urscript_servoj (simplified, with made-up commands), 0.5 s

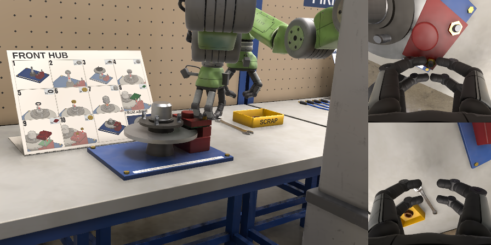R joints 10 10 47 49 130 134 61, 567 -281 138, 0 -1 -100, 50 86 -1, 26, tips 19 -21 131, 18 21 130, -18 21 130, -18 -21 130. L joints -37 8 48 43 42 -124 -159, 478 -95 104, 1 1 -100, 51 -86 0, 16, tips 17 19 132, 18 -13 131, -18 -8 129, -18 9 129. Torso joints 843. Base. Camera -407 579 364, 81 -54 -24, -55 -84 5
right: servoj([0.1669, 0.1663, 0.8267, 0.8576, 2.2644, 2.3447, 1.0571])
right: rq_move(202)
right: set_thumb([0.019, -0.021, 0.131])
right: set_index([0.018, 0.021, 0.130])
right: set_middle([-0.018, 0.021, 0.130])
right: set_ring([-0.018, -0.021, 0.130])
left: servoj([-0.6429, 0.1406, 0.8459, 0.7556, 0.7373, -2.1584, -2.7837])
left: rq_move(223)
left: set_thumb([0.017, 0.019, 0.132])
left: set_index([0.018, -0.013, 0.131])
left: set_middle([-0.018, -0.008, 0.129])
left: set_ring([-0.018, 0.009, 0.129])
set_torso([0.843])
set_base([0.000, 0.000, 0.0000])

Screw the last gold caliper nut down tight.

right: set_middle([-0.018, 0.022, 0.131])
left: servoj([-0.6451, 0.1161, 0.9308, 0.7540, 0.8062, -2.2559, -2.7554])
left: rq_move(198)
left: set_thumb([0.019, 0.020, 0.130])
left: set_index([0.018, -0.024, 0.130])
left: set_middle([-0.018, -0.023, 0.130])
left: set_ring([-0.018, 0.023, 0.131])
set_base([0.000, 0.000, -0.0001])
